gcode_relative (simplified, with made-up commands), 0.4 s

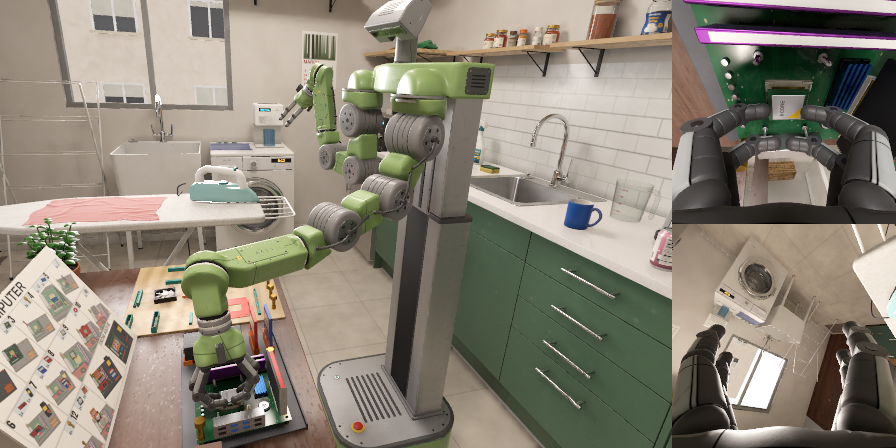R 222 -632 1237, 24 -75 -62, 74 56 -39, 126, tips 18 -74 147, 18 74 147, -18 74 147, -18 -74 147. L 565 484 790, -11 24 -96, -99 -9 9, 29, tips 18 24 131, 18 -21 132, -18 -10 127, -18 10 127. Base. Camera 565 1117 1381, -28 -90 -34, -96 28 4

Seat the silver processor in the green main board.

T2 G91 G1 X-0.1 Y0.3 Z-6.0 A0.1 B-0.2 C0.0 S14.6
